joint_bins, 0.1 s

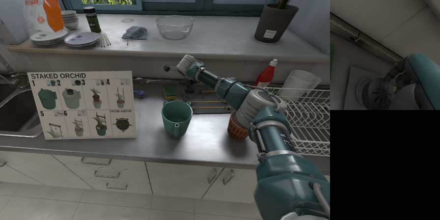R joints 73 37 -73 61 37 -75 61, 724 -329 77, -5 -13 -99, 81 -58 4, 34, tips 15 13 124, 15 78 125, 7 45 63, -10 42 56, -22 42 51. Torso joints 677. Base. Head -15 46. Camera 133 -25 579, 67 -18 -72, -26 -97 0

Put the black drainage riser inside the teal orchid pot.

133 135 126 146 134 120 125 50 128 128 128 128 128 128 128 128 128 128 128 128 128 128 128 128 128 128 128 128 128
